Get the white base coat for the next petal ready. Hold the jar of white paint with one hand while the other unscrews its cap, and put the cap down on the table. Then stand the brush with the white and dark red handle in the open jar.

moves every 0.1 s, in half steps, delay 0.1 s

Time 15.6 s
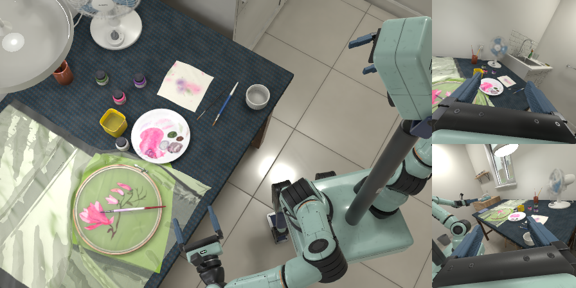C569 R617826447406507466467508594094e683792399 L490831322468507595593486533094e574797287

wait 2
L495498504497498499500
L488496509493498498500
L478494516487494498500e496484518
L466492525482492498500e494480525
L456490533476488498500e493474534
L447488541471486498500e488468545
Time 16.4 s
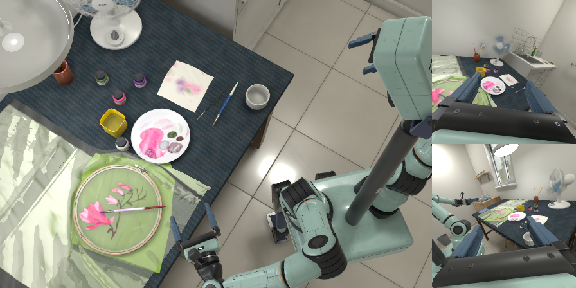C569 R617826447406507466467508594094e683792400 L487830324466513593593487536094e574795289

L437488548467484497500e484462557
L427488558465480498500e481460564
L419492565461478499500e476458575
L412496574460474500500e472458580
L406500583460472500500e464460589
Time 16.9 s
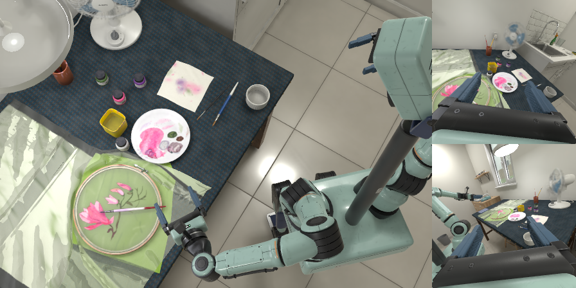C569 R617826447406507466467508594094e683792399 L474828334456533583588495548094e570788300

L401508591460472502500e457464594
L397518599461470503500
L398528607463470505500
L398540613466470506500
L402554618470470506500e431496604
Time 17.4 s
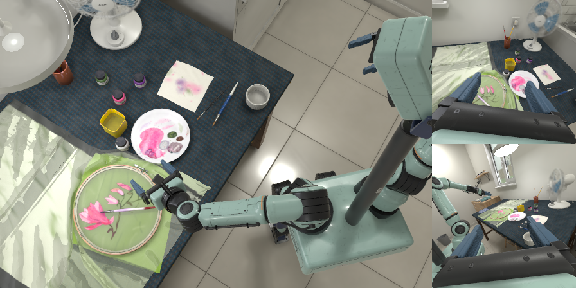C569 R617826447406507466467508594094e683792400 L454829352441554561576512563094e562781320

L407568621476470509500e426506601
L416582620482472509500e420516597
L426594618488472509500e417526587
L436604612492472507500e413534578
L447610606498472507500
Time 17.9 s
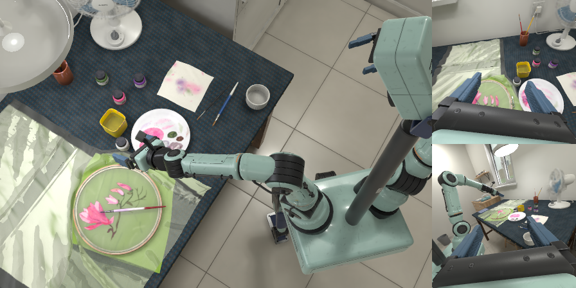C569 R617826447406507466467508594094e683792399 L436843376429559538562527574094e547782340

L457612600503472508500
L469612592509472507500e414554550
L480608581513472506500e417558541
L488604566517470505500e420562527
L494598555520470503500e424564519
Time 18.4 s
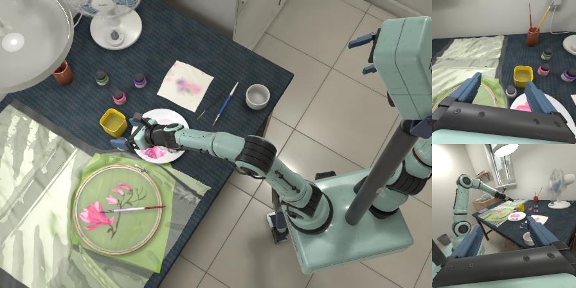C569 R617826447406507466467508594094e683792399 L428865396420555524545528585094e530791352

L501588544522470501500e429562511
L504576535522470501500e436560506
L507566525522470501500e442556499
L508556516522472501500e450554497
L507546508520472501500e457548492
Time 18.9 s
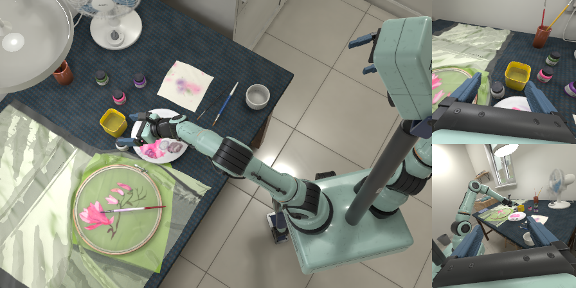C569 R617826447406507466467508594094e683792400 L428883405416552514526515595094e516804355

L508536504517476500500e464544489
L506528500515478501500e471538489
L506522500513482500500e478530491
L506516498511486500500e483522493
L503510497508490499500e487516494
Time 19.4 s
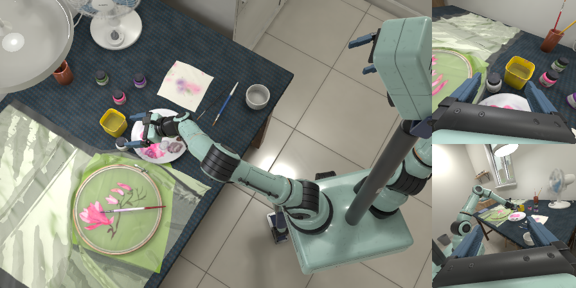C569 R617826447406507466467508594094e683792399 L429891406414550506509504600094e508812353

L501506497504494501500
hold
hold
hold
hold
L494506496499490503460
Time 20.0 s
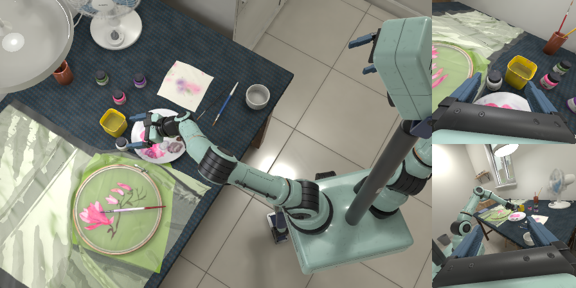C569 R617826447406507466467508594094e683792399 L430892406413550504504500600094e507814353

L488512491499478504460
L477524485500458511476
L469532479498444513500
L466542476497442514500
L466546476496452512500
